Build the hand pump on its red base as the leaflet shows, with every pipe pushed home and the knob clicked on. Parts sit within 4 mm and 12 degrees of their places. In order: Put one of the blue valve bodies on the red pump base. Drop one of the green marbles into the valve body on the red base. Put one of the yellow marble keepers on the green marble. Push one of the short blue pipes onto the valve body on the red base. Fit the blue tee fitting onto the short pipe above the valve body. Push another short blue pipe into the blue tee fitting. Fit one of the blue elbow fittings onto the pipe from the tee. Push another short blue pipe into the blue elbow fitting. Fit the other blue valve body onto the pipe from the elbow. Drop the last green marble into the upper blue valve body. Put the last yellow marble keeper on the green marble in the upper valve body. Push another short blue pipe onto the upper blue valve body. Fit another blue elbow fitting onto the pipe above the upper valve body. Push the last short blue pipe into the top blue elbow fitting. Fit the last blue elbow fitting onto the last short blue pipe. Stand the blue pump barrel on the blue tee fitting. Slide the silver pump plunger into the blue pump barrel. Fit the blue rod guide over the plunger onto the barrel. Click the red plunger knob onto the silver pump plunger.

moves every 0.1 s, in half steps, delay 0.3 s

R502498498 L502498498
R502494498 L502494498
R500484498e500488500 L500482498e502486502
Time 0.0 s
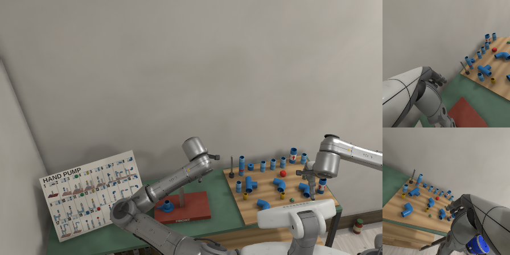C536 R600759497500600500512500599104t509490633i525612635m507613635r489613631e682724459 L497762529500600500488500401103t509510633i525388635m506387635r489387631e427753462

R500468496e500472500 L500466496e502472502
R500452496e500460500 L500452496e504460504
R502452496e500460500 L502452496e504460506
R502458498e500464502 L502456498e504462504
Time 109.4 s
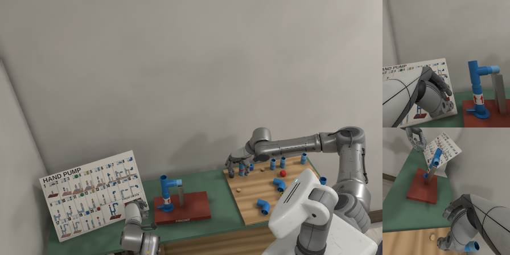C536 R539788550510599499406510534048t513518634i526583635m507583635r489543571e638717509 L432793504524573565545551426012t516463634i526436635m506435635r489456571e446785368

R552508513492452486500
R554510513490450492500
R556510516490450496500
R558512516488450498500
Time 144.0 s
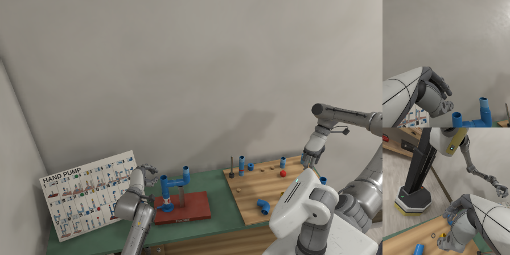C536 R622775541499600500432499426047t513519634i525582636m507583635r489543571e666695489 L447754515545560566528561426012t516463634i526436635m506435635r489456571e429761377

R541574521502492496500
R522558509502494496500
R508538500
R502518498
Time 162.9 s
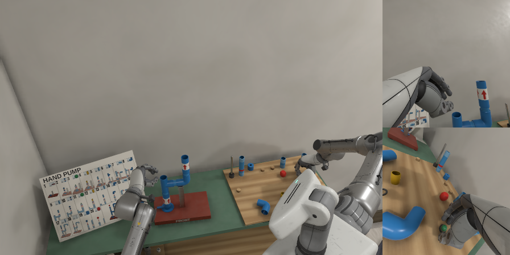C536 R624821574500600500420500560025t515529635i525570636m506570635r490544571e661715495 L447754515545559566528561426012t516463634i526436635m506435635r489456571e429761377

Rt501508500i500494500m500495500 L500498498
Rt502509499i500494500m500495500
Rt502510499i500494500m500499500
Rt502510499i500494500
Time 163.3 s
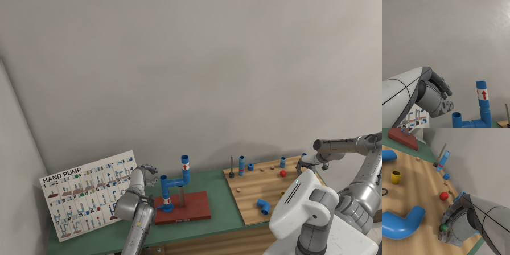C536 R624821574500600500420501560018t515530636i526564636m506565636r490544571e661715496 L447753515545559566528561426012t516463634i526436635m506435635r489456571e429761377

Rt501505499i500498499m500498499
Rt501509497i499497498m500495498r500500499
Rt501513495i498495497m500493497r500500497
R500496498t502515495
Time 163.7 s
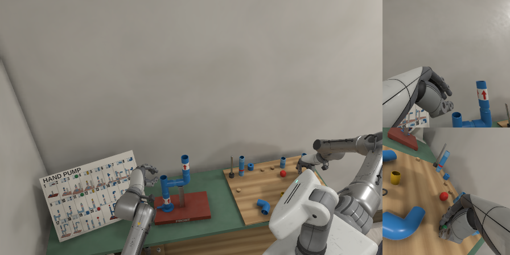C536 R624821574500600500420500560009t516536636i526559637m506563636r490544571e661715496 L447753515545559566528561426012t516463634i526436635m506435635r489456571e429761377

R500482496t501514496i499494498m500493497r500500497
R496464496t501510497m500494497r500500497
R486448494t500508498i499495498m500495498r500500497
R470436489500498500500t500508498r500500497
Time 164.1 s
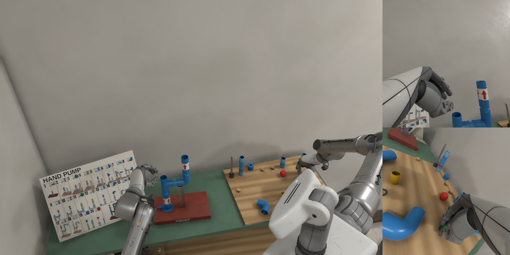C536 R624820574500600500420500560007t516538634i526559635m507563636r490544568e662714495 L447754515545560566528561426012t516463634i526436635m506435635r489456571e429761377

R448426485t501509498r500500497
R433420480500498500500t501510497r500501497
R423422478500496500500t501511497m500494498e494452498
R417428476t501512496i498495498r499501498
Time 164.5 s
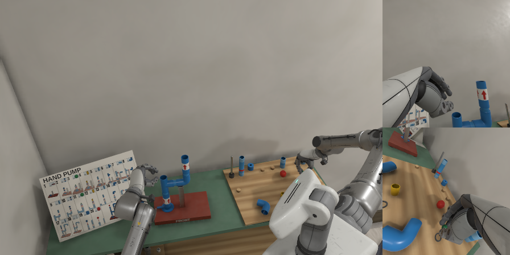C536 R620810573500600500420500560007t516537635i526558635m507562636r490544565e663707494 L447753515545559566528561426012t516463634i526436635m506435635r489456571e429761377

R413432476500496502500t501512496i498494498m499493497r499501498
R413436474500496502500t501512496
R413436474500496500500t501512496r500502499
R409438471500496500500t501512497
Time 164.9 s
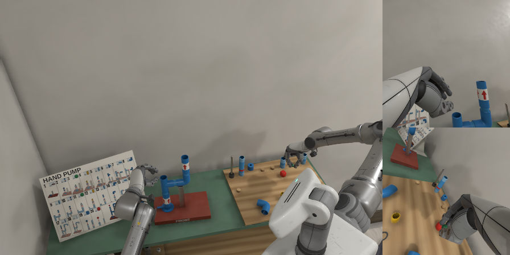C536 R601793568500600500418500558007t516537635i525559635m507563636r489545561e663695492 L447754515546559566528561426012t516463634i526436635m506435635r489456571e429761377

R407440471500496502500t501512497
R407440473500494502500t500512497
R409442473t500512496
R407444473500494500500t500512496e463494527
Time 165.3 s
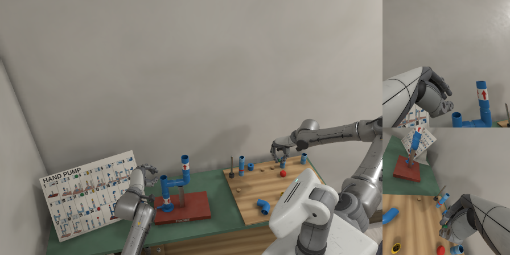C536 R585782563500600500417500555007t516537635i525559635m506562636r489547560e662693492 L447753515545560566528561426012t516463634i526436635m506435635r489456571e429761377

R405444471500494502500t500512496e457492529
R405444473500494502500t500512496
R407446471t500511497i499495498
R405446471500496500500t500509497m500494497
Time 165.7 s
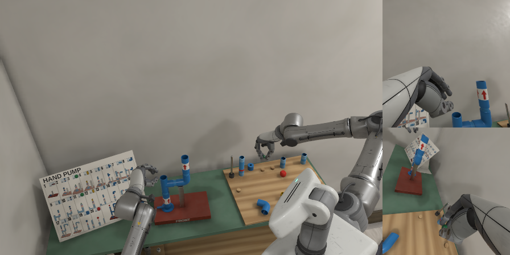C536 R562768557500600500414500552007t516538635i525559635m506562636r489547560e655691497 L447753515545560566528561426012t516463634i526436635m506435635r489456571e429761377

R405448471500494500500t500509497
R403450471500494500500t500510497
R403450471500496500500t500510497i499496499m500495498
R403452471500496500500t500510497e423488530
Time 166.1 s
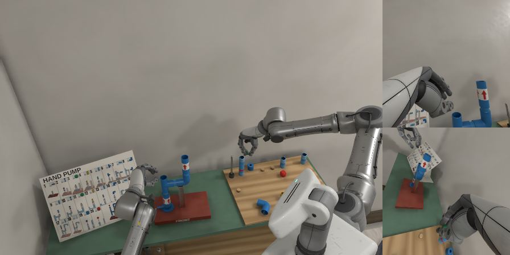C536 R545759552500600500413500549007t516537635i526558635m506562635r489547560e648691502 L447753515545560566528561426012t516463634i526436635m506435635r489456571e429761377

R403452471502494502500t499510497e421484526
R403454471t499510497
R403456471500496500500t499510497
R401458471500496500500t499510497
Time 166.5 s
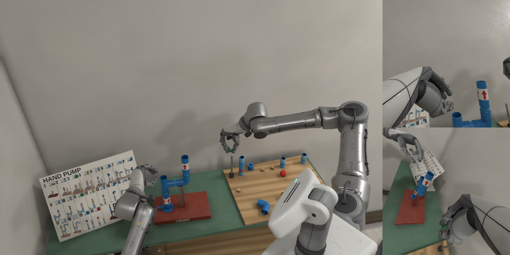C536 R522748546500600500411500546007t516537634i526559636m506562635r489547560e630688509 L447753515545560566528561426012t516463634i526436635m506435635r489456571e429761377

R399462469502496500500t499510497
R399466469502496502500t499511497i499495498
R399472469t499511497m500494497e400488503
R407488471500498502500t499512497e404498501
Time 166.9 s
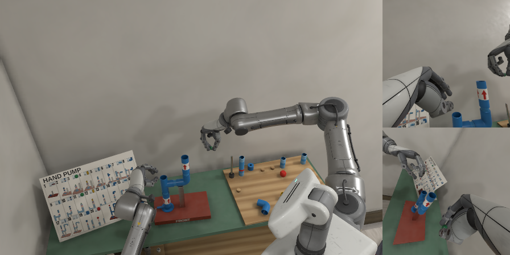C536 R504741541500600499410500544007t516537634i526559636m506562635r489547560e616686512 L447754515545560566528561426012t516463634i526436635m506435635r489456571e429761377

R421508476t499512496e418508500
R448524485502498500500t499512496e442516500
R478526493t499512496e470522503
R496522498t499512496e488518504
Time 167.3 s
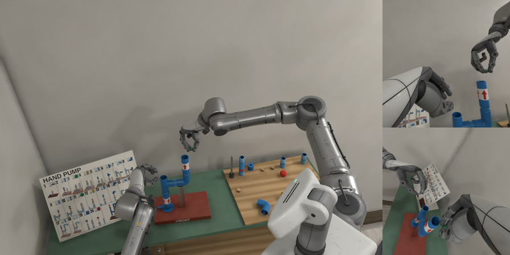C536 R483737535500600499409500542007t516537635i526558635m506562635r489547560e597684513 L446753515545559566528561426012t516463634i526436635m506435635r489456571e429761377

R504512498500500502500t499512497
Rt499512497
R502500498t499512497m500493497
Rt499512496
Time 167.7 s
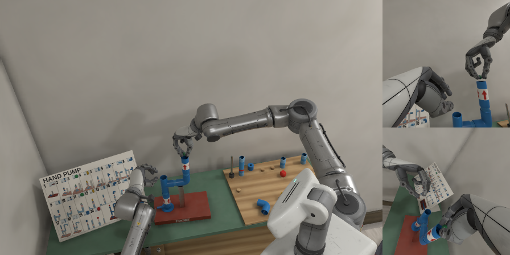C536 R478742534500600500409500541007t516537634i526558635m506562635r489547560e590687513 L446753515546559566528561426012t516463634i526436635m506435635r489456571e429761377

Rt499512496
Rt499512496
Rt499512496
Rt499512496
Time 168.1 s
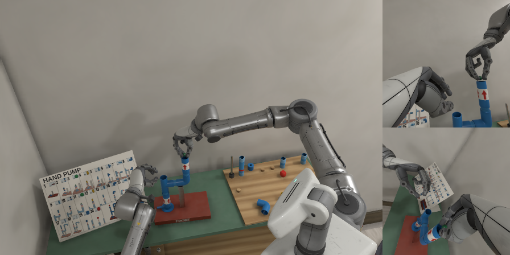C536 R478742534500600500409500541007t516537635i526558635m507562635r489547560e590688513 L446754515546559566528561426012t516463634i526436635m506435635r489456571e429761377

R504498498t498512496
Rt498512496
R504498498t498512496
Rt498512496
Rt498512497
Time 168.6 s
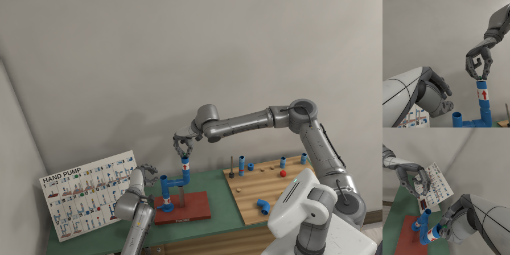C536 R478742534500600500409500541007t516537634i526558635m507562635r489547560e590688513 L446753515546559566528561426012t516463634i526436635m506435635r489456571e429761377

R502498496t498512497
R502498494t498512497
R500498492t498512496
R500498492t498512496
Rt498512496
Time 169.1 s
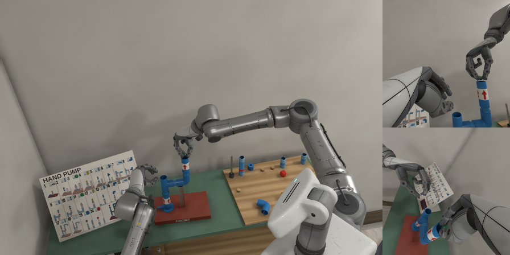C536 R478742534500600500409500541007t516537635i526558635m507562635r489547560e591688513 L446753515546559566528561426012t516463634i526436635m506435635r489456571e429761377

Rt498512496
Rt498512496
Rt498512496
Rt498512496
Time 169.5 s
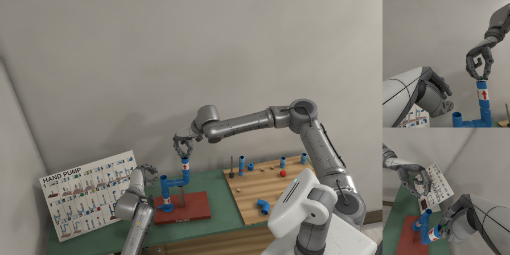C536 R478742533500600500409500541007t516537635i526558635m507562635r489547560e591688513 L446753515546559566528561426012t516463634i526436635m506435635r489456571e429761377

Rt498509498i499496499m500495498
Rt499503499i500499499m500498499
Rt500499500i500501500m500501500
hold
Ri500501500m500501500
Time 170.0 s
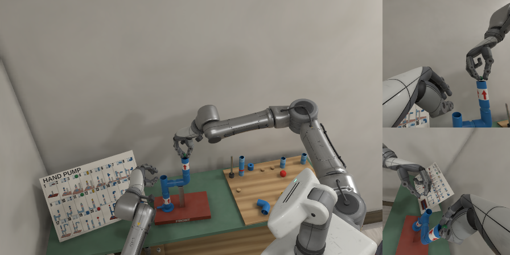C536 R478742533500600500409500541007t516537635i526558635m507562635r489547560e591688513 L446753515546559566528561426012t516463634i526436635m506435635r489456571e429761377

Rt500499500i500501500m500501500
Rt500497500i500503500m500503500
Rt499494500i500509500m500507500r500499503
Rt499496500m500505500r500497506
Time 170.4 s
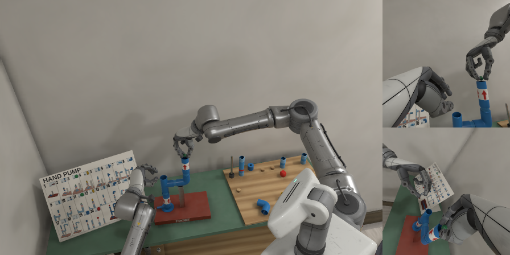C536 R478742533500600500409500541010t516535635i526560635m507564636r489547560e591688513 L446753515546559566528561426012t516463634i526436635m506435635r489456571e429761377

Rt500499500r500497507
Rr500498507
hold
Rr500500503
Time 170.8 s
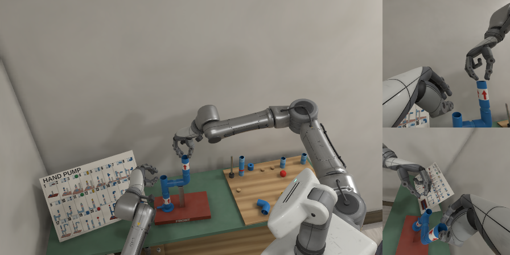C536 R478742533500600500409500541022t515530635i526568635m507570636r489545565e591688513 L446753515546559566528561426012t516463634i526436635m506435635r489456571e429761377

Rr500500502
hold
hold
R506480498t500498500i499503500m500502500
R514462498500498500500t499496500i499505500m500505500
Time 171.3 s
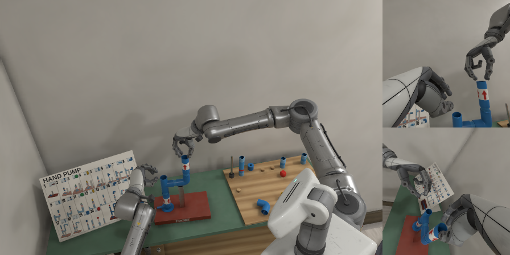C536 R478742533500600500409500541021t515532635i526569635m507570636r489543571e591688513 L446753515546559566528561426012t516463634i526436635m506435635r489456571e429761377

R544462499
R576480502500496500500
R598502505500496500500
R606522507500494500500e592508497
